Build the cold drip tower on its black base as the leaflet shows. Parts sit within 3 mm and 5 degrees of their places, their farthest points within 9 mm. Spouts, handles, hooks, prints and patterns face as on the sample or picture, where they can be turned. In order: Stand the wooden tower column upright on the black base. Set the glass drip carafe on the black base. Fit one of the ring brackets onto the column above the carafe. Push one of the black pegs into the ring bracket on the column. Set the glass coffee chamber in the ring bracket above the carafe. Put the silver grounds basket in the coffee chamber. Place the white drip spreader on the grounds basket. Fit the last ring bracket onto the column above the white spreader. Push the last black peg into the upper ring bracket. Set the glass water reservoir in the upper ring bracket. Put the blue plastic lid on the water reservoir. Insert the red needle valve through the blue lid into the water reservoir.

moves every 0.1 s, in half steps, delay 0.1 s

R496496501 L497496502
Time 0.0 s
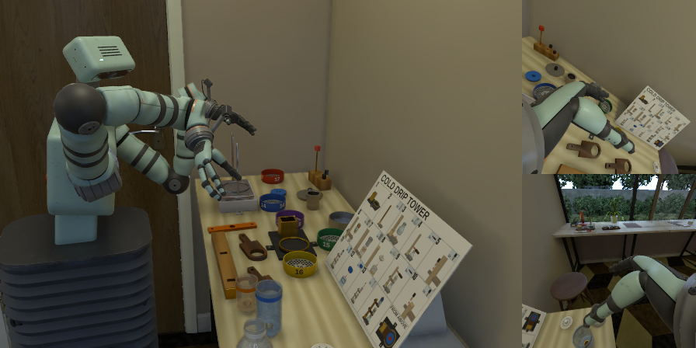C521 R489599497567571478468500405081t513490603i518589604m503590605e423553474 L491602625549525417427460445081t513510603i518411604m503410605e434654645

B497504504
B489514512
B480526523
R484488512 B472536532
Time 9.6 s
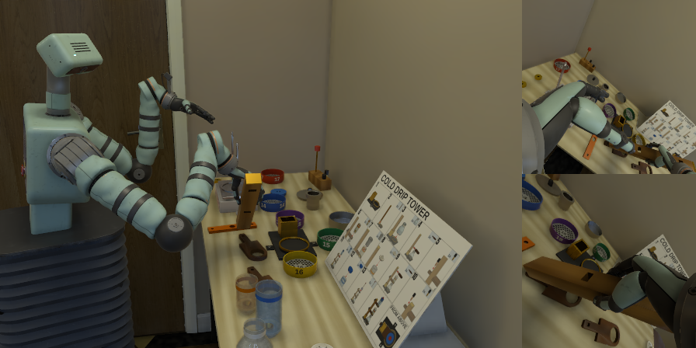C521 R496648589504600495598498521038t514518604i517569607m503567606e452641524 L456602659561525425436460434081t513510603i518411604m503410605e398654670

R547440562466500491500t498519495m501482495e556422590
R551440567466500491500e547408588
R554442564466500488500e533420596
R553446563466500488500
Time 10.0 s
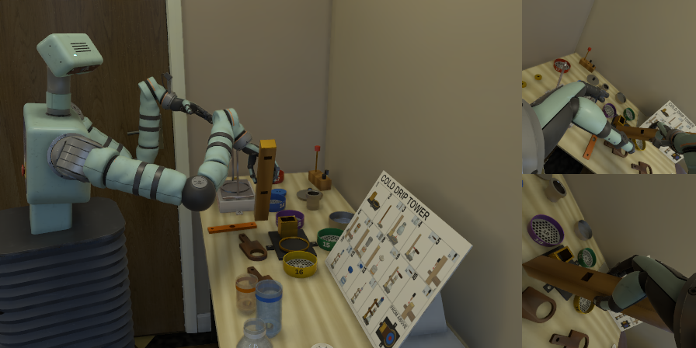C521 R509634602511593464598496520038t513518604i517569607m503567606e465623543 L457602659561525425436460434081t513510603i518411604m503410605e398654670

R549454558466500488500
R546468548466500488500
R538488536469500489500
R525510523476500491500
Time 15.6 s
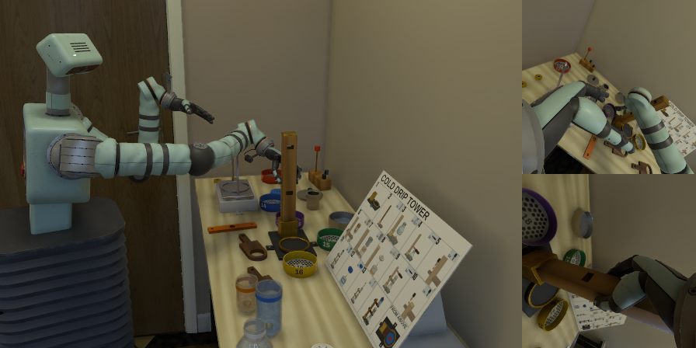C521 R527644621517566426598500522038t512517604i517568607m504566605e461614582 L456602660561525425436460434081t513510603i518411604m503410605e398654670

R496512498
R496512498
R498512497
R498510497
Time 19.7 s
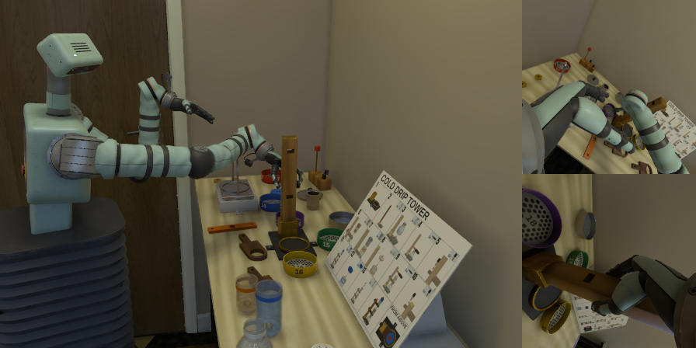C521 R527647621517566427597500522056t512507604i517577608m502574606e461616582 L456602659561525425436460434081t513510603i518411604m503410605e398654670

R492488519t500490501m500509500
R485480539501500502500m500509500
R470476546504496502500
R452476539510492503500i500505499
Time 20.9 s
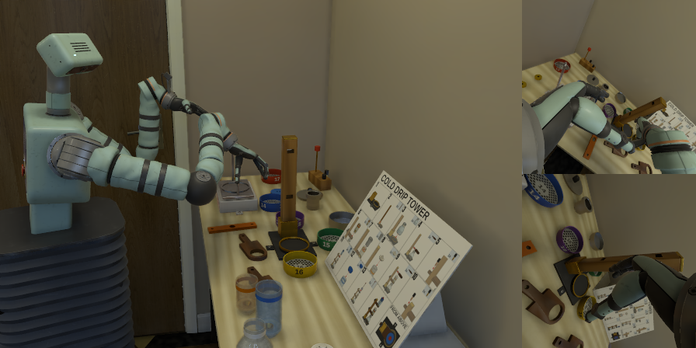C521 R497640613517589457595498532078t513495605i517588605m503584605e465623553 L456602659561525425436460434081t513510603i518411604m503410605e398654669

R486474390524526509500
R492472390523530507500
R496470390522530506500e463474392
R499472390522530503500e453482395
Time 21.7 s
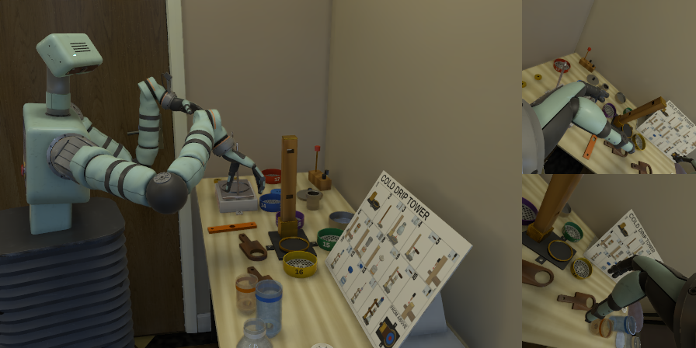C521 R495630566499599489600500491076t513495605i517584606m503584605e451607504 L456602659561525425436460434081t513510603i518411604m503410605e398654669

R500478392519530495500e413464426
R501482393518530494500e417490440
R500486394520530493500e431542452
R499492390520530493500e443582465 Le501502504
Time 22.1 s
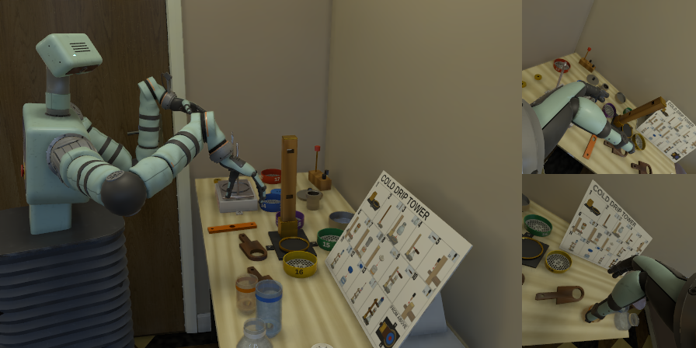C521 R496626545501600503596500472076t513495605i517584606m503584605e433601487 L456602659561525425436460434081t513510603i518411604m503410605e398654669

R498498386518532491500e446592476
R497506387517532489500e448584484
R493512389516532488500e444576490
R492522390516530488500e450578500
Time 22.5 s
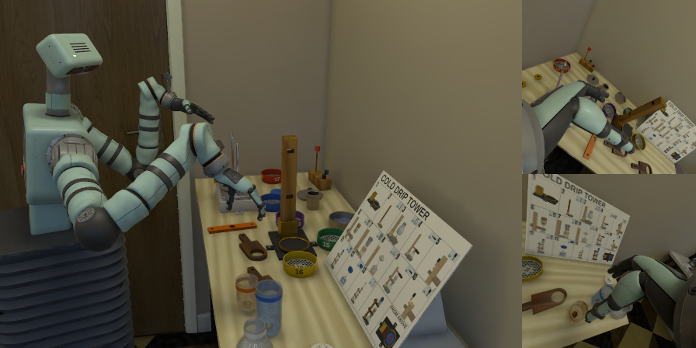C521 R496625519511597520586500449076t513495605i517584606m503584605e420619481 L456602659561525425436460434081t513510603i518411604m503410605e398654670

R490532394515528486500e456584511
R488542399513528487500e460586520
R488554406513526487500
R488562411512524486500
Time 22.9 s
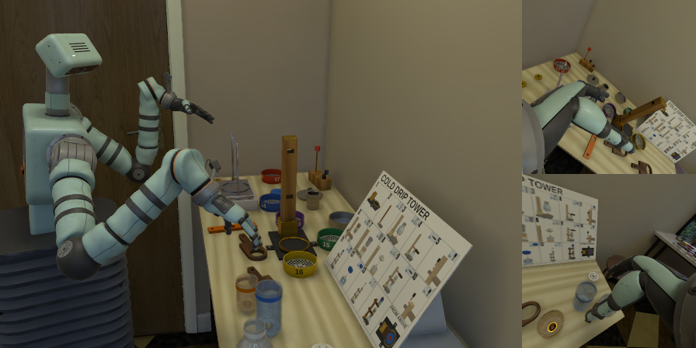C521 R495631496526593528573500432076t513495605i517584606m503584605e410636482 L456602659561525425436460434081t513510603i518411604m503410605e398654670

R486568415510522487500
R487570417510522487500
R489570423509522486500
R493570432507520487500
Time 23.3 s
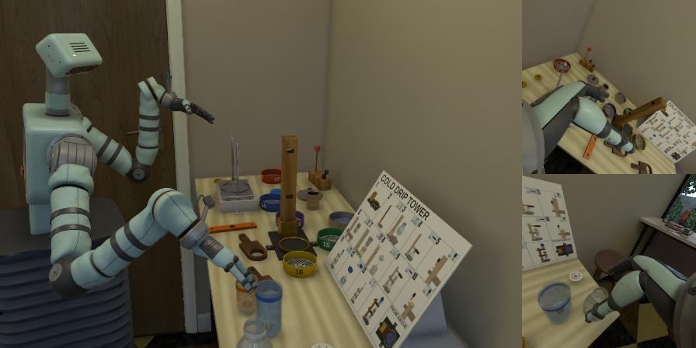C521 R494643478538587530562500422076t513495605i517584606m503584605e401651489 L456602659561525425436460434081t513510603i518411604m503410605e398654670

R504564459506514491500
R513552490
R510530507
R504510509
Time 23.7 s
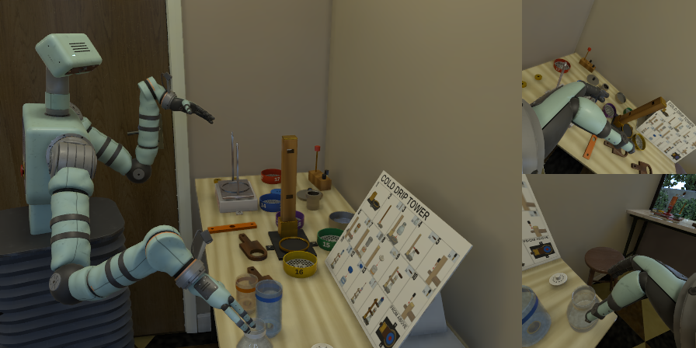C521 R495658466549582530552500415076t513495605i517584606m503584605e399658495 L456602659561525425436460434081t513510603i518411604m503410605e398654670

hold
hold
hold
hold
hold
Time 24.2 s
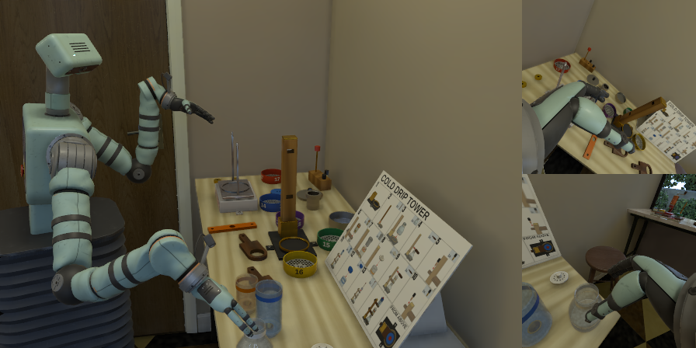C521 R496660467549582530552500415076t513495605i517584606m503584605e399659496 L456602659561525425436460434081t513510603i518411604m503410605e398654670

R500496503
hold
hold
R507508510m500499500
R518522517502502499500t500503500i500496500m500495500
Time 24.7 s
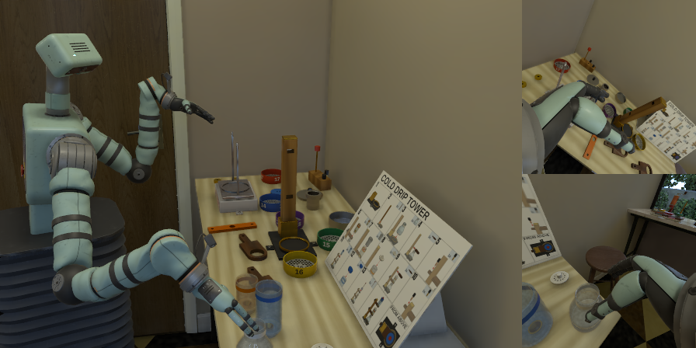C521 R496660467549582530552500415076t513495605i517584606m503584605e400659496 L456602659561525425436460434081t513510603i518411604m503410605e398654670

R522530519
R518532514m500495500
R513528510t500502500i500497500m500495500
R509522508t500503500i500497500m500495500
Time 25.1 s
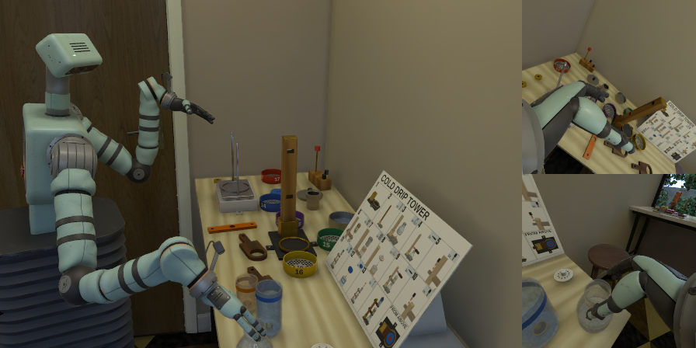C521 R501667470549582530551500414069t513498605i517580606m503579605e402662499 L456602659561525425436460434081t513510603i518411604m503410605e398654670

R502512506i500497500m500495500
Ri500497500m500495500
Rt500502500i500497500m500495500
Ri500497500m500495500
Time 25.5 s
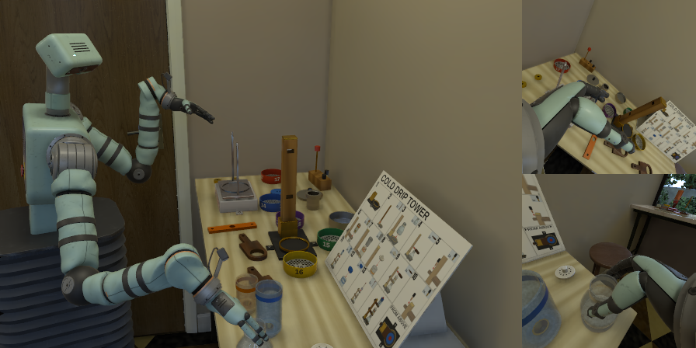C521 R502670471549582530551500414061t513501605i517576606m503573605e402663501 L456602659561525425436460434081t513510603i518411604m503410605e398654670

Ri500497500m500495500
Rt500502500i501497500m500495500
Ri501497500m500495500
Ri500497500m500495500
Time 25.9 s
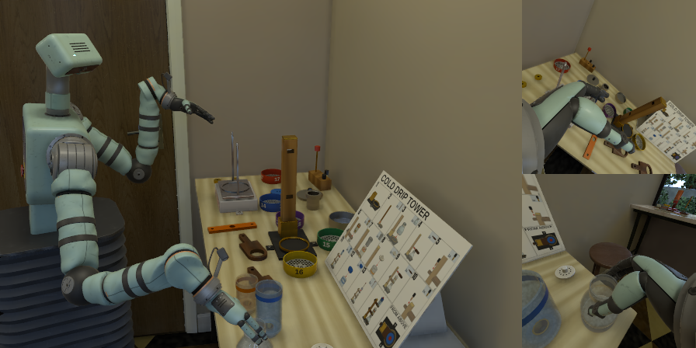C521 R502670471549582530551500414055t513503605i517573606m503568605e402663501 L456602659561525425436460434081t513510603i518411604m503410605e398654670

Rt500502500i500496500m500495500
Ri500496500m500495500
Ri500496500m500494500
Rt500502500i500495500m500499500
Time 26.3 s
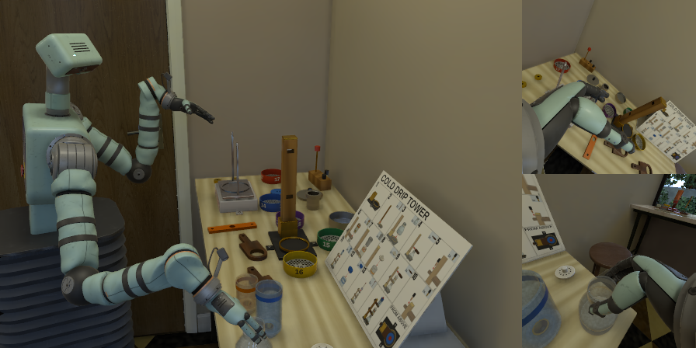C521 R502670471549582530551500414049t513505605i518569606m503562606e402663501 L456602659561525425436460434081t513510603i518411604m503410605e398654670

Rt500497499i500495499
Ri500494499
Ri500494500
Rt500499500
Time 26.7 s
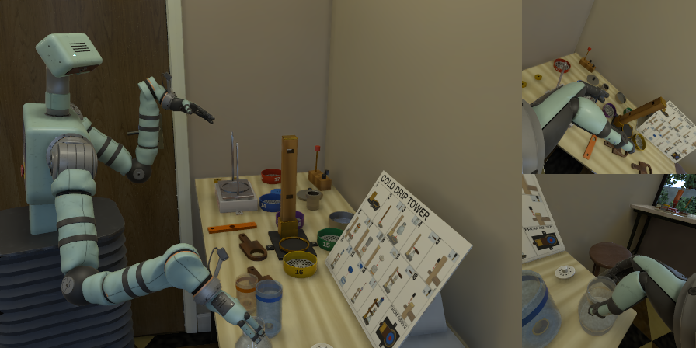C521 R502670471549582530551500414046t513503604i518562605m503561606e402663501 L456602659561525425436460434081t513510603i518411604m503410605e398654670

Ri500496500
Rt500505500i500499499m500498499
Rt500511500i500496499m500496499
Rt501516500i500493499m500495499
Rt501515500i499491498m500496499
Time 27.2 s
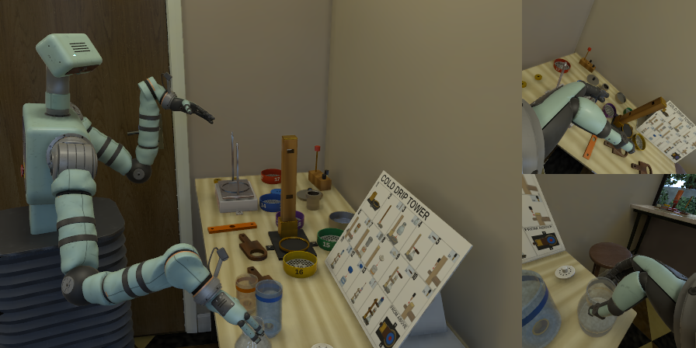C521 R502670471549582530551500414044t513503604i518559605m503560605e402663501 L456602659561525425436460434081t513510603i518411604m503410605e398654670

R498492501t501516499i499489497m500494498
R497472502t501515499
R490454510500496500500
R470458533498488501500m501495499
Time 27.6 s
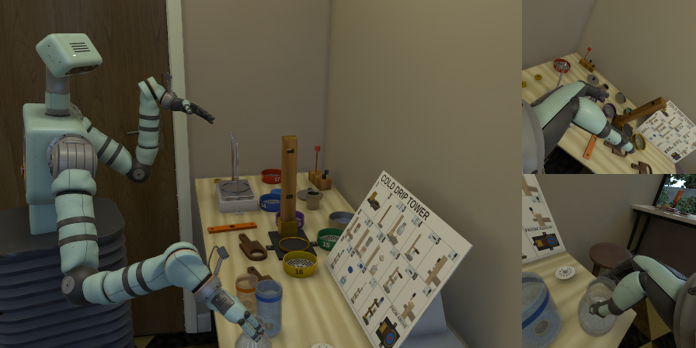C521 R502668471549582530551500414041t512505605i517559605m503558605e403662500 L456602659561525425436460434081t513510603i518411604m503410605e398654670

R447472558498478501500
R433484574498472501500
R431494581500470503500e437514510
R432496582501470502500
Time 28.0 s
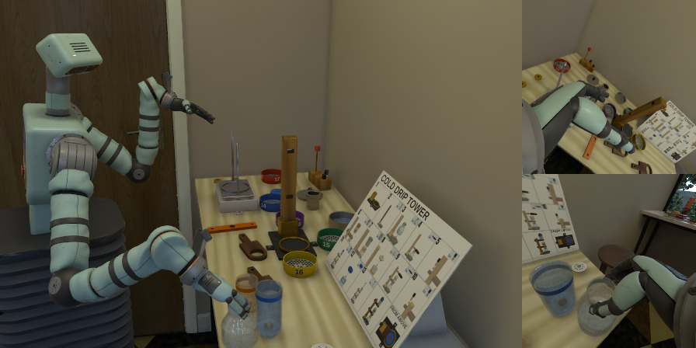C521 R494663480545582534561500420041t512505604i517558605m504558605e394663499 L456602659561525425436460434081t513510603i518411604m503410605e398654670

R437496586501470502500
R446494591501472502500
R460492599501472502500e470506510
R479488604501474502500e496508508
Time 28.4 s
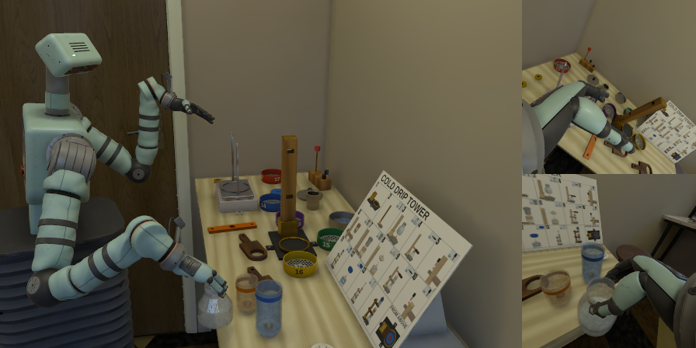C521 R479662501535583543578500437041t512505604i517558605m504558605e381665501 L456602659561525425436460434081t513510603i518411604m503410605e397654670

R499486607503478500500e520508507
R519482604503484498500e546510508
R534480600503488498500e566510510
R544480594503492500500e582508515
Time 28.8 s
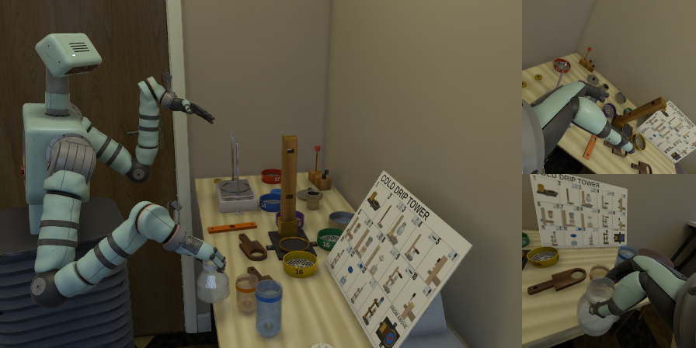C521 R477661521529583548586500449041t512505604i517558605m504558605e385667504 L456602659561525425436460434081t513510603i518411604m503410605e398654670

R554478590504494499500
R558480586
R558482586503498498500
R561484587502498499500
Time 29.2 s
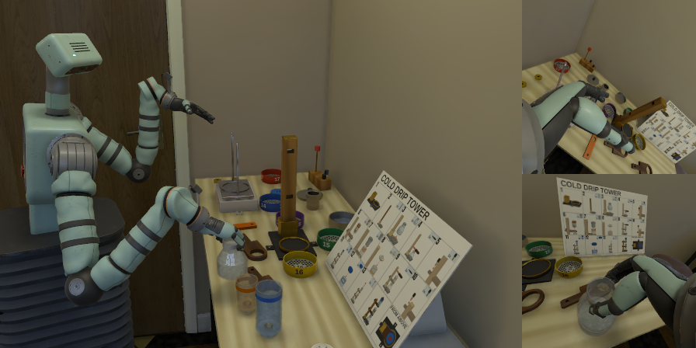C521 R488657541526582551588501453041t512505604i517558605m504558605e404668508 L456602659561525425436460434081t513510603i518411604m503410605e398654670

R563488585502498499500
R564492584
R564494584
R566496583
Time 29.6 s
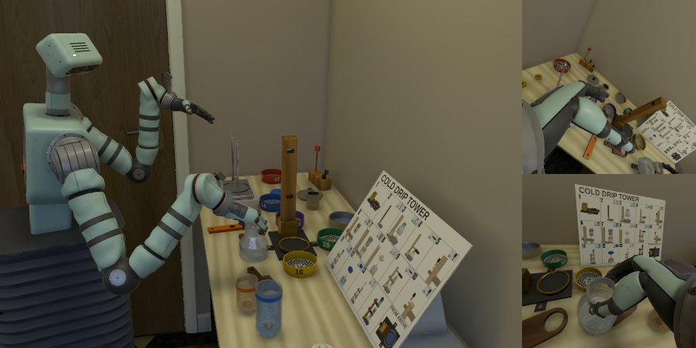C521 R502655560526581552589501454041t512505604i517558605m504558605e422667519 L456602659561525425436460434081t513510603i518411604m503410605e398654670

R568498582500502500500
R569500581
R569504581500502500500
R567504577
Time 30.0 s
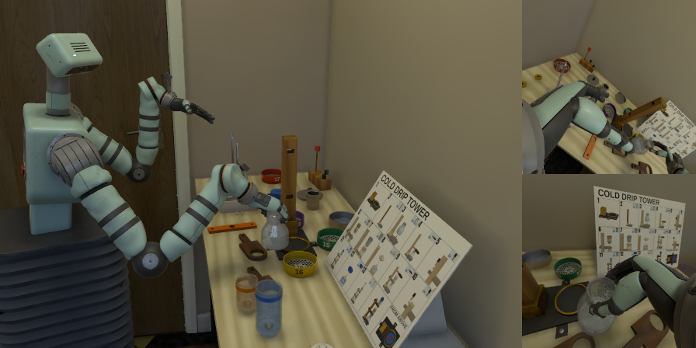C521 R517655578526582552589501454041t512505604i517558605m504558605e436663534 L456602659561525425436460434081t513510603i518411604m503410605e398654670

R559506571500502497500
R539518548500502497500
R517528522500502500500
R503520508
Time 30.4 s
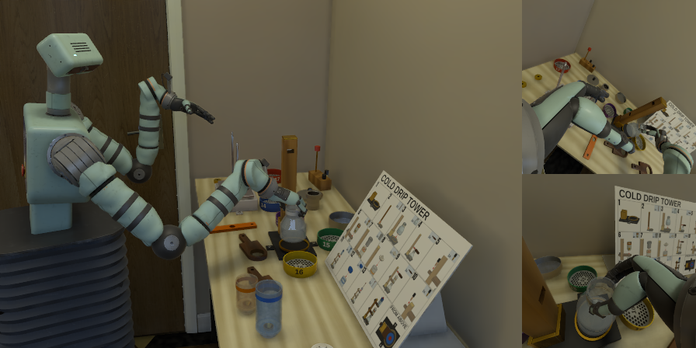C521 R532659594527582551588501452041t512505604i517558605m504558605e445658545 L457602659561525425436460434081t513510603i518411604m503410605e398654670

hold
hold
hold
hold
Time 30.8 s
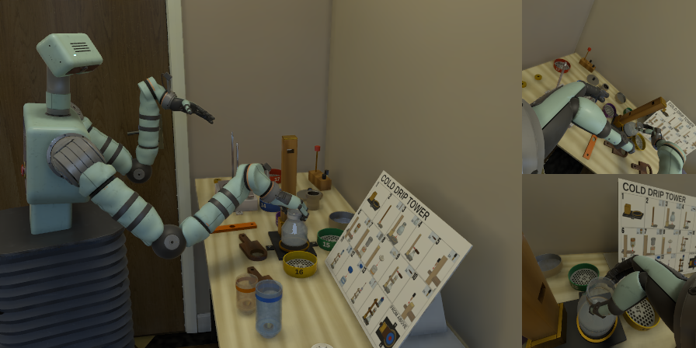C521 R533662595527582551588501452041t512505604i517558605m504558605e445658546 L456602659561525425436460434081t513510603i518411604m503410605e398654670

R496500498
R496504495
R498504497
R496504498
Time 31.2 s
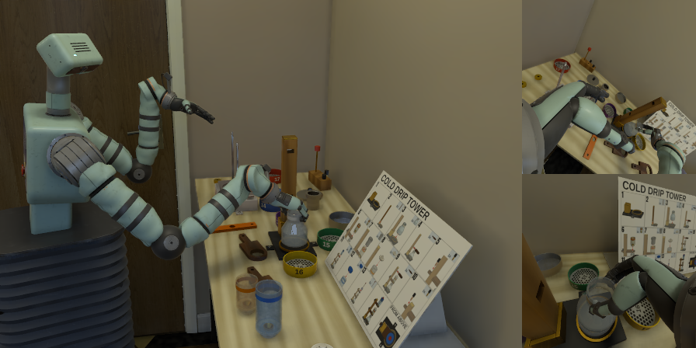C521 R533663595527582551588501452041t512505604i517558605m504558605e444658545 L456602659561525425436460434081t513510603i518411604m503410605e398654670

R497504500
R497504500
R497506500
R497506500
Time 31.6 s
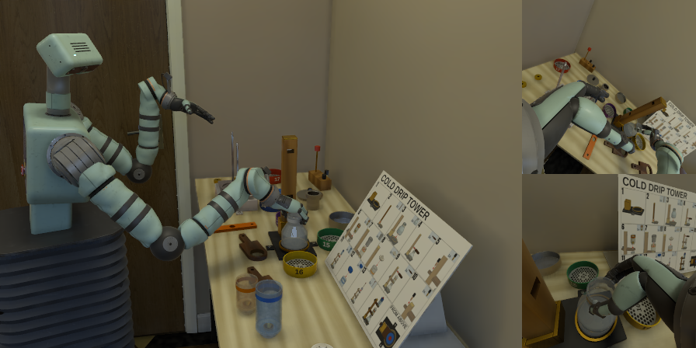C521 R533664595527582551588501452041t512505604i517558605m504558605e444659545 L456602659561525425436460434081t513510603i518411604m503410605e398654670

hold
Rt502516499i500491498m500495498
hold
hold
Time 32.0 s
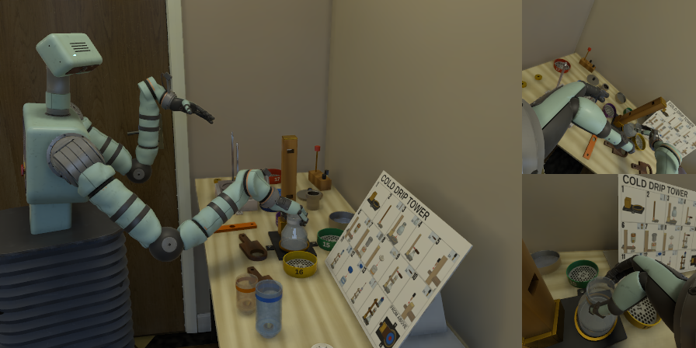C521 R533665595527582551588501452041t513505604i518558605m504558605e443659544 L456602659561525425436460434081t513510603i518411604m503410605e398654670

Rt500508500i500495499m500498499
R497496500t499500500i499500500m500500501
Rt500499500i500501500m500501500
R497494500t500499500i500502500m500502500
Rt500498500i500502500m500502500
Rt500498500i500503500m500503500
Rt500494500i500512500m500512500
Rt500496500i500513500m500514500
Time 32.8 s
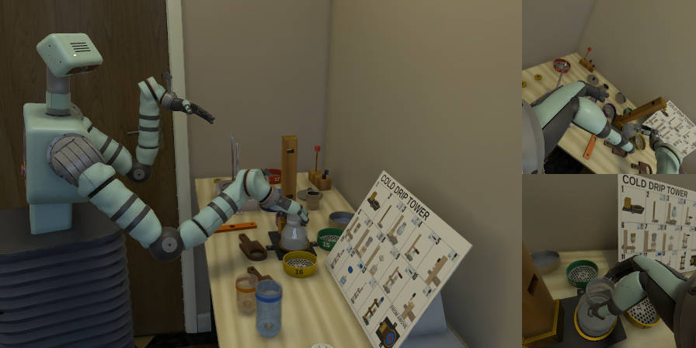C521 R533665594527582551588501452048t513501604i518562605m504562605e443659544 L456602659561525425436460434081t513510603i518411604m503410605e398654670

Rt500499500
Rt500503500
R496492498t500499500i500506500m500506500
R490476487t500493500i500511500m500511500
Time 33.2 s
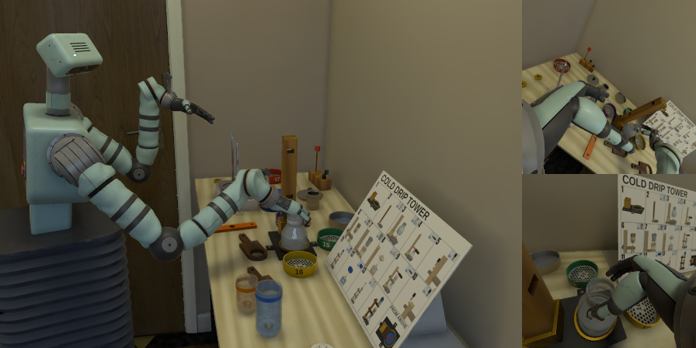C521 R533665594527582551588501452062t513499604i518574605m504574605e443659544 L456602659561525425436460434081t513510603i518411604m503410605e398654670

R482460476t500490499i500512500m500514500
R473458468502494499500i500509499e495502471
R463468465503486498500i500504499e487506457
R451496469503476498500m500502500e470514447
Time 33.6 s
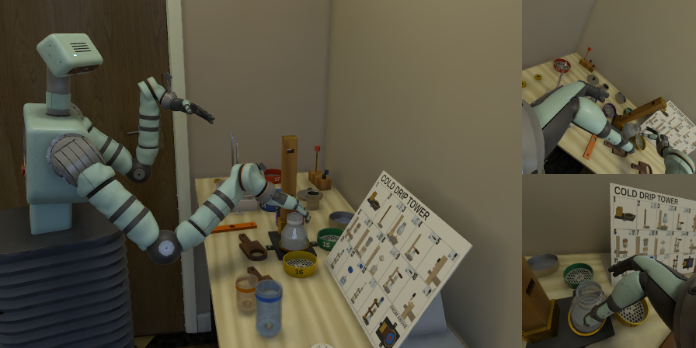C521 R529659590527581552588501453081t513491604i518587605m503588605e442660541 L456602659561525425436460434081t513510603i518411604m503410605e398654670

R443522478503468498500e457518440
R441532489502464499500
R442530499500464500500
R442528507498462501500
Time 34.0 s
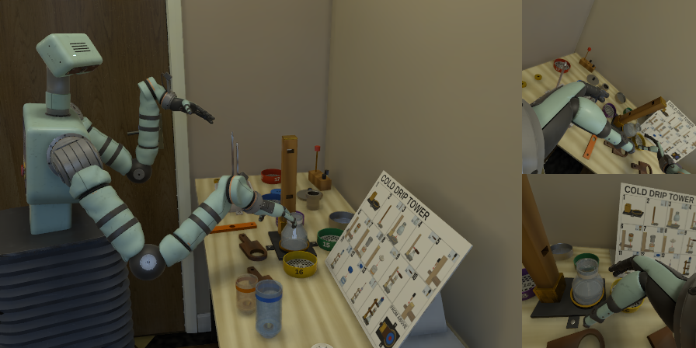C521 R516663585514580558597500477081t513490603i518589604m503590605e434663528 L456602659561525425436460434081t513510603i518411604m503410605e398654670

R443526511498462501500
R447524513497462500500
R453522514497462500500
R463520514498462501500
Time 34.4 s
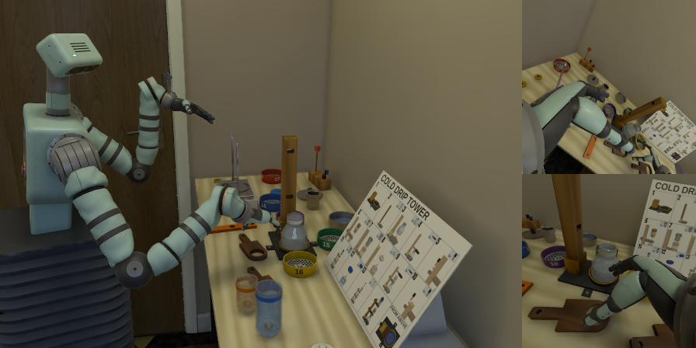C521 R504669587498581558600499505081t513490603i518589604m503590605e427664520 L456602659561525425436460434081t513510603i518411604m503410605e398654670

R477520515498462501500
R496522518500464500500
R510524523500466500500
R505528524500478500500
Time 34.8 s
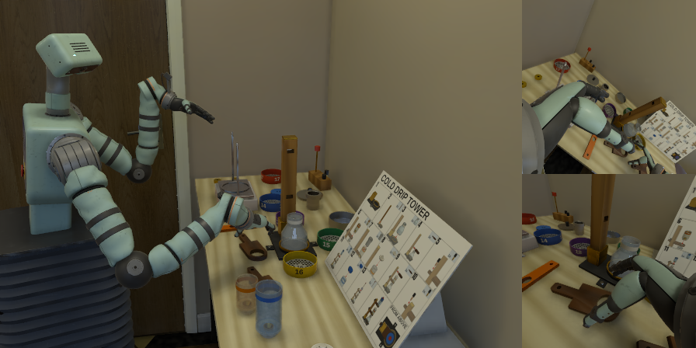C521 R500674590483582555596500529081t513490603i518589604m503590605e428662517 L456602659561525425436460434081t513510603i518411604m503410605e398654670

R497530522502490499500
R494518515
hold
hold
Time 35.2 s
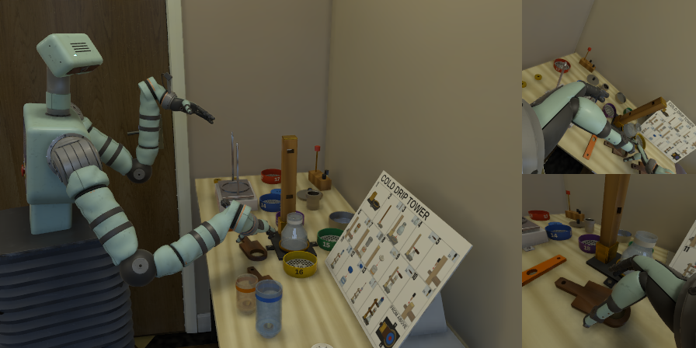C521 R501680594478582553592499539081t513490603i518589604m503590605e430663521 L456602659561525425436460434081t513510603i518411604m503410605e398654670

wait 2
Ri499500500m500494500
Ri497500500m500475496
Ri496500500m501455479
Ri496500499m501456465
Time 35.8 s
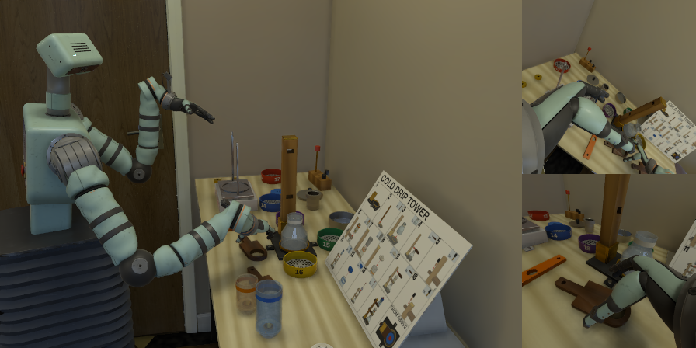C521 R501680594478582554592499539081t513489603i517589604m503581605e430663521 L456602659561525425436460434081t513510603i518411604m503410605e398654670

Rm501473463
Rm500491477
Ri499501500m501498493
Rm500500496
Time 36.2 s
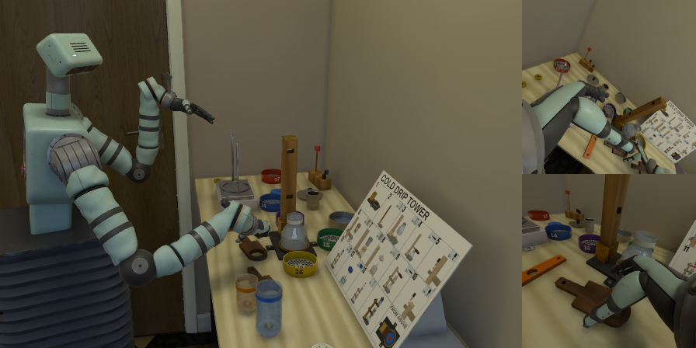C521 R501680594478582554592499539061t513489603i513588604m505537566e430663521 L456602659561525425436460434081t513510603i518411604m503410605e398654670

hold
R497498502t500503501i500493502m500500498
R493510510498500501500t500505501i500495501
R490524520i500496501
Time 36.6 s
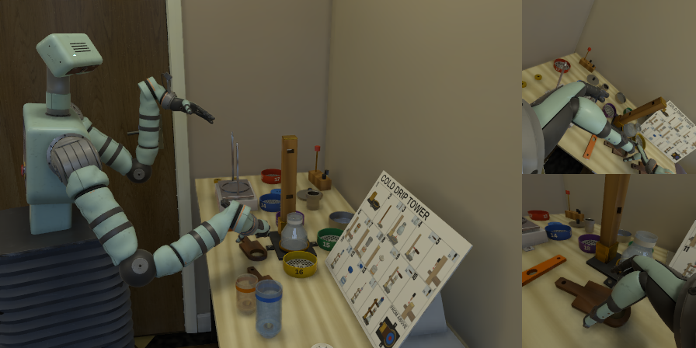C521 R501680594478582554592499539061t513489603i513589604m505537562e430663521 L456602659561525425436460434081t513510603i518411604m503410605e398654670

R489530526t500505500i500497500e491518527
R488530524t500504501i500496501
R490528520t500508501i500491501m500500498
R491522514t500501500i500499500m501500500
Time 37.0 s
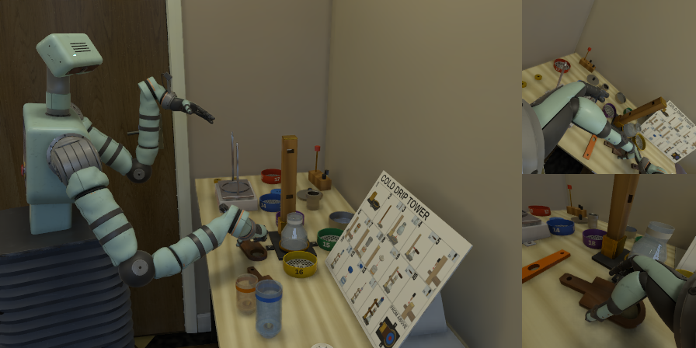C521 R499687599477582553592500539050t513496604i513582605m505537563e428666525 L456602659561525425436460434081t513510603i518411604m503410605e398654670

R493510508m501500500
Ri500504499m500500501
hold
hold
